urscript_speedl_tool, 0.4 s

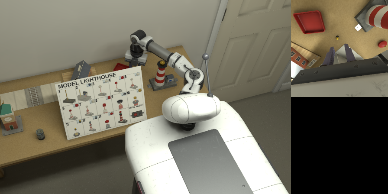R 47 1438 1266, -3 99 -14, 97 0 -24, 32. Base. Camera 1548, 6 79 61, 100 -7 0

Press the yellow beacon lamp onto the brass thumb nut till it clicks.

speedl(in_tool([0.008, -0.011, 0.115, -0.07, -0.09, -0.46]), a=5)
rq_move(180)
set_base([0.000, 0.000, 0.000])
